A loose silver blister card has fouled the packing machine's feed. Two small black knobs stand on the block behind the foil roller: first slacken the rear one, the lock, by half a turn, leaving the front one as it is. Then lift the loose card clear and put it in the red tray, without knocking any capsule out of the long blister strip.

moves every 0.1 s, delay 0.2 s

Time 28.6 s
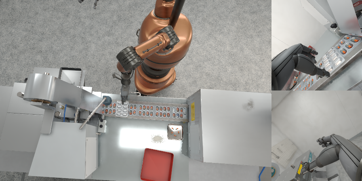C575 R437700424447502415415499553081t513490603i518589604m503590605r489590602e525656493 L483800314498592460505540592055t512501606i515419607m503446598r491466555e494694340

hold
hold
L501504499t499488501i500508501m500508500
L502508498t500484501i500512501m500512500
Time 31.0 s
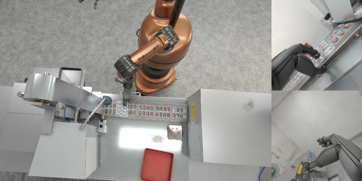C575 R437700424447502415415499553081t513490603i518589604m503590605r489590602e524656493 L486814313497592460506540592033t513482604i520436605m505437605r491466555e490709336

L501501507t499508501
L501501507t499508501
Lt499509501
L500502502t499509501
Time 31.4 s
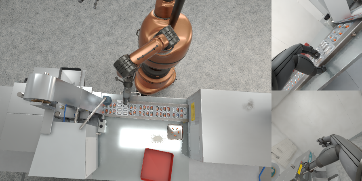C575 R437700424447502415415499553081t513490603i518589604m503590605r489590602e524656492 L486814315497592460506540592033t513481604i520436605m505436605r491466555e489709337

Lt499510500
Lt499511500
Lt500500501i500505500m500505500
L500502502499501500500t500498500
L500502504497501500500t500497500i500505500
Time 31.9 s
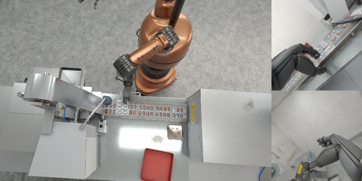C575 R437700424447502415415499553081t513490603i518589604m503590605r489590602e524656493 L486814316497592460506540592034t513483604i520436605m505437605r491466555e489710337

L500502503495500500500t500496500i500505500m500505500
L500501503494500500500i500505500m500504500
L500501503i500505500m500505500
Lt500497500i500505500m500505500
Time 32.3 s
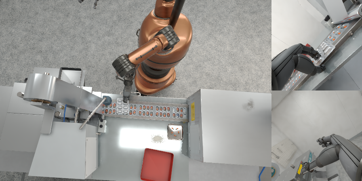C575 R437700424447502415415499553081t513490603i518589604m503590605r489590602e525656493 L486815317497590456507544589022t513478604i520442605m505442605r491466555e487712338

Lt500497500i500500499m500505500
L500501501500500501500t500496500i500499500m500505500
L500499502497500501500t500501500m500506500
L500497502495500500500
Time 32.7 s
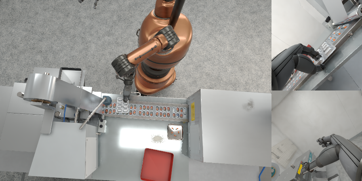C575 R437700424447502415415499553081t513490603i518589604m503590605r489590602e524656493 L486814317496588453507547588018t513476605i520445605m505445606r491466555e486714339

L500495501493500500500t500496499i500502500m500503499
L501492500491499501500t501488497i500504499m500502498r500500499
L501490500491499501500t501482495i499507498m499503497r500500497
L500489499491500500500t501486496m499505497
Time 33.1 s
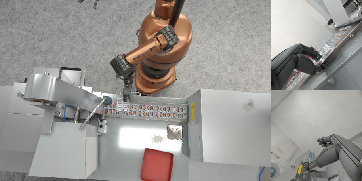C575 R437700424447502415415499553081t513490603i518589604m503590605r489590602e524656493 L486813317496584446506554584016t513476604i520445606m506448606r491466555e484716341

L500487497492500500500t500492497i499505498m499506497
L500486495493500501500t500497499i500504499m500507498r500500498e496497507
L500485493494500501500i500504499r500500498e494492511
L500484492495500500500t500497499m500503499r500500498
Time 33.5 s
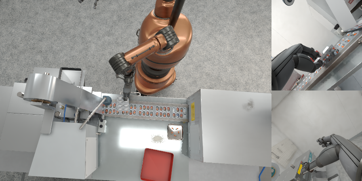C575 R437700424447502415415499553081t513490603i518589604m503590605r489590602e525656493 L486807316495576435506565576000t513464601i519450604m505451603r491466552e482718344

L499482489t500495499m500502500r500499498
L499480485500500500500r500499498
L499475481504500500500r500499498
L500474480507500500500t499495498i500503499m500503499r500499498
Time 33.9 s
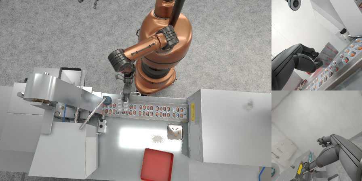C575 R437700424447502415415499553081t513490603i518589604m503590605r489590602e524656492 L486799312495572431505569572000t513464602i519452604m505454603r491466550e481713346

L500483488t499494498
Li499504499r500499499
L499499500
Lm500504499
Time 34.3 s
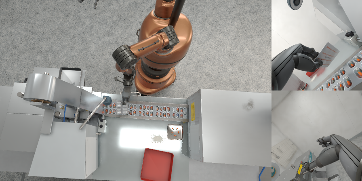C575 R437700424447502415415499553081t513490603i518589604m503590605r489590602e524656492 L486791305495577436505564577000t513464602i520452604m505454604r491464547e488698344

L501499498
L506498492
L510497484500501500500t500493497i500504499
L513495478
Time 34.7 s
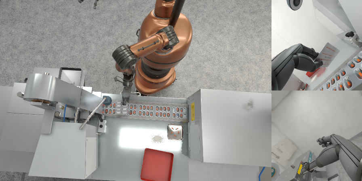C575 R437700424447502415415499553081t513490603i518589604m503590605r489590602e524656492 L486791305495577436505564576000t513464603i519453604m505454604r491464547e488698344

L516494473500502500500
L519493469
L522493465500502500500
L524493461500502500500
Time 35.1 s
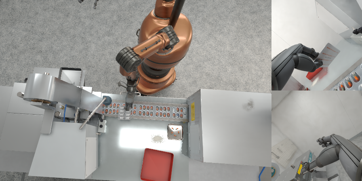C575 R437700424447502415415499553081t513490603i518589604m503590605r489590602e524656492 L492789294494577436507564576000t513464603i520453604m505454604r491464547e493695339

L525493458500502500500e524494483
L526493457500502500500
L527493457500502500500
L527494456500502500500
